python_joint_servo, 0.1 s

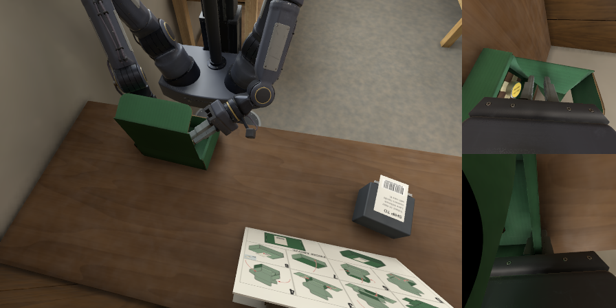R joints -23 22 -6 120 -23 47 37, 365 -131 859, 1 1 -100, -4 -100 -1, 9. L joints -27 15 -31 126 94 43 -49, 465 68 987, 55 -75 -37, 22 -30 93, 20. Torso joints 432. Base. Camera 776 260 1548, -44 -12 -89, -20 98 -4
right.servo_j([-0.397, 0.378, -0.100, 2.092, -0.406, 0.814, 0.648])
right.gripper.move(0.009)
left.servo_j([-0.472, 0.267, -0.537, 2.194, 1.648, 0.750, -0.852])
left.gripper.move(0.020)
torso.move(0.432)
base.move(0.000, 0.000, 0.000)

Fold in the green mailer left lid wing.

right.servo_j([-0.394, 0.401, -0.100, 2.093, -0.410, 0.799, 0.636])
right.gripper.move(0.000)
left.servo_j([-0.520, 0.341, -0.496, 2.166, 1.881, 0.652, -0.950])
